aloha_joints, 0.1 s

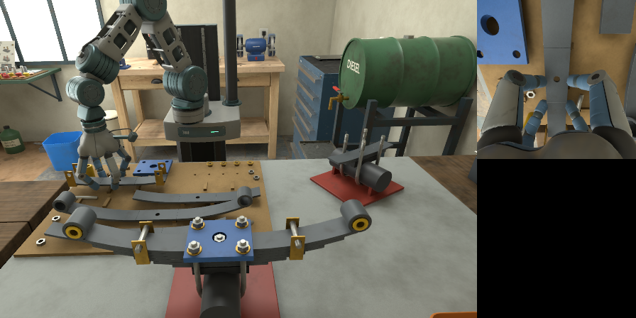R joints -4 45 19 122 0 39 4, 474 -206 40, 0 0 -100, 71 -71 0, 53, tips 0 -35 156, 37 0 157, 0 37 157, -36 0 156. Torso joints 591. Base. Camera 1218 165 487, -89 2 -46, 3 100 -2
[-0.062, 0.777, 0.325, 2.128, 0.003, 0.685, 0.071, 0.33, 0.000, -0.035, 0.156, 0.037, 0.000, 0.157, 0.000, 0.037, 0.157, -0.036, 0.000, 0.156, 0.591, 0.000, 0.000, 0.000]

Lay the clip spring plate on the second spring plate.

[-0.058, 0.776, 0.291, 2.118, -0.001, 0.733, 0.071, 0.24, 0.000, -0.002, 0.139, -0.012, 0.000, 0.126, 0.000, -0.012, 0.126, 0.011, 0.000, 0.127, 0.591, 0.000, 0.000, 0.000]
